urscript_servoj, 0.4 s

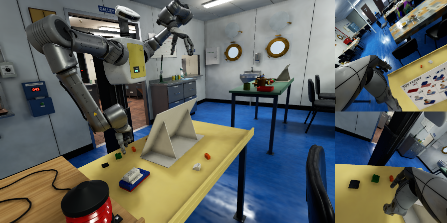R joints 44 94 -117 111 -36 31 34, 215 -417 95, 0 0 -100, -36 93 0, 32, tips 13 18 134, 16 85 136, 6 47 80, -11 43 71. L joints 121 44 -81 114 -87 78 -94, 432 -42 542, -9 5 -99, -97 21 10, 104, tips 9 10 133, 25 -112 135, 6 -113 135, -11 -113 131. Torso joints 822. Base. Camera 683 -1054 477, -32 91 -27, 95 31 -8
servoj([0.7634, 1.6472, -2.0408, 1.9355, -0.6353, 0.5383, 0.5856]) # right
rq_move(175) # right
set_thumb([0.013, 0.018, 0.134]) # right
set_index([0.016, 0.085, 0.136]) # right
set_middle([0.006, 0.047, 0.080]) # right
set_ring([-0.011, 0.043, 0.071]) # right
servoj([2.1202, 0.7670, -1.4141, 1.9970, -1.5192, 1.3684, -1.6489]) # left
rq_move(0) # left
set_thumb([0.009, 0.010, 0.133]) # left
set_index([0.025, -0.112, 0.135]) # left
set_middle([0.006, -0.113, 0.135]) # left
set_ring([-0.011, -0.113, 0.131]) # left
set_torso([0.822])
set_base([0.000, 0.000, 0.0000])

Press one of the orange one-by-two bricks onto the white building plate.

servoj([0.9286, 1.4246, -2.1791, 2.0349, -1.0561, 0.4793, 0.9052]) # right
rq_move(220) # right
set_thumb([0.014, 0.026, 0.133]) # right
set_index([0.017, 0.075, 0.134]) # right
set_middle([0.006, 0.047, 0.079]) # right
set_ring([-0.011, 0.043, 0.070]) # right
servoj([2.1204, 0.7669, -1.4139, 1.9977, -1.5193, 1.3681, -1.6480]) # left
